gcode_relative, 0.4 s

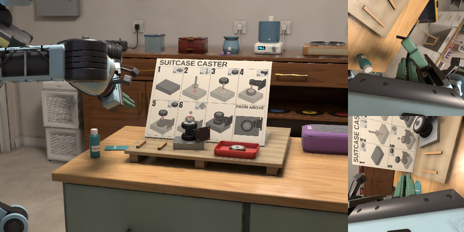R 530 2 848, 64 54 -55, 1 -72 -70, 4. L 482 1 856, 0 -72 -70, 0 -70 72, 4. Base. Camera 338 -1491 1154, 21 95 -23, 98 -22 -1

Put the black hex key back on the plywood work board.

T1 G91 G1 X-0.2 Y0.6 Z-0.6 A0.1 B-0.4 C0.2 S24.3
T2 G91 G1 X0.0 Y0.0 Z0.0 A0.0 B0.0 C0.0 S0.3
